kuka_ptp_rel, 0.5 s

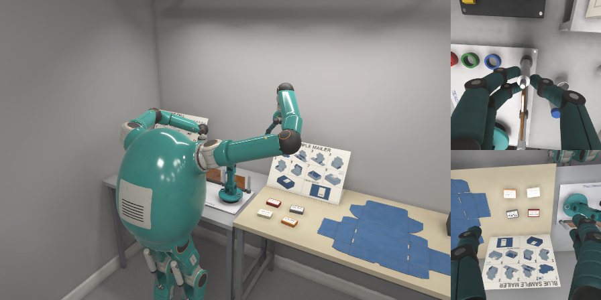R joints 108 109 -66 109 119 -113 -60, 306 -426 447, -1 1 -100, 0 100 1, 126, tips 0 -75 146, 12 74 147, -12 74 147. L joints 92 47 -91 85 -85 74 56, 499 148 103, -6 3 -100, 100 0 -6, 8, tips 0 13 145, 12 -16 147, -12 -8 146. Torso joints 477. Base. Camera -992 -867 985, 80 45 -40, 49 -87 1

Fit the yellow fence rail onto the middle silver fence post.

R: PTP_REL {A1 0.01, A2 -0.01, A3 0.00, A4 0.03, A5 0.01, A6 0.00, A7 0.05}
L: PTP_REL {A1 3.12, A2 3.22, A3 1.75, A4 3.02, A5 2.44, A6 3.51, A7 0.18}
L: GRIP(50.8)
L: SET_thumb({thumb_x 0.0, thumb_y 21.0, thumb_z 0.3})
L: SET_index({index_x 0.0, index_y -19.4, index_z 0.4})
L: SET_middle({middle_x 0.0, middle_y -24.6, middle_z 0.2})
